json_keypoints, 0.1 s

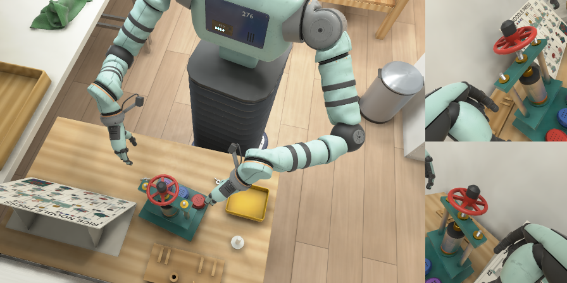R 491 -146 287, -8 24 -97, 95 32 0, 33, tips 12 8 105, 13 71 105, 5 36 62. L 492 124 235, -9 -24 -97, -94 35 0, 33, tips 13 -8 105, 13 -71 106, 5 -37 62. Base. Camera 768 227 1164, -42 -17 -89, -41 91 1
{"right": {"points": [500.3, -175.0, 402.8, 465.7, -154.9, 286.6, 515.5, -137.8, 286.7], "thumb": [12.4, 8.2, 104.6], "index": [12.6, 70.6, 105.3], "middle": [5.4, 36.2, 62.0]}, "left": {"points": [502.9, 153.1, 350.6, 467.6, 133.8, 234.5, 517.2, 115.2, 234.6], "thumb": [13.1, -8.3, 104.9], "index": [12.8, -71.0, 105.6], "middle": [5.4, -36.9, 61.9]}, "base": [0.0, 0.0, 0.000]}

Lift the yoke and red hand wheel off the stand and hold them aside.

{"right": {"points": [500.9, -174.9, 408.2, 466.2, -154.6, 292.2, 515.5, -137.5, 292.2], "thumb": [12.4, 8.3, 104.6], "index": [12.6, 70.9, 105.3], "middle": [5.4, 36.2, 62.2]}, "left": {"points": [505.2, 155.0, 354.2, 469.4, 135.1, 238.3, 519.2, 116.1, 238.5], "thumb": [13.0, -8.5, 104.9], "index": [12.8, -71.2, 105.6], "middle": [5.5, -36.9, 62.0]}, "base": [0.1, 0.0, 0.000]}
